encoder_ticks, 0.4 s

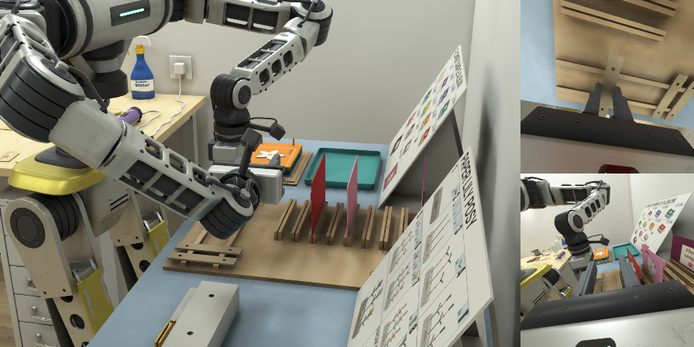R joints 83 45 -124 90 19 62 -135, 391 -63 185, -20 98 -1, 98 20 0, 39. L joints 80 25 -113 124 -113 73 -64, 275 61 51, 0 0 -100, 20 -98 1, 21. Torso joints 459. Base. Camera 853 -1041 585, -40 84 -36, 91 42 -1
2998,2561,634,3073,2266,2749,513,39,2959,2334,766,3456,757,2881,1316,21,459,0,0,2048

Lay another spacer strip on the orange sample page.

2998,2561,634,3073,2266,2748,513,39,3023,2598,682,3593,715,2842,1195,0,459,0,0,2048
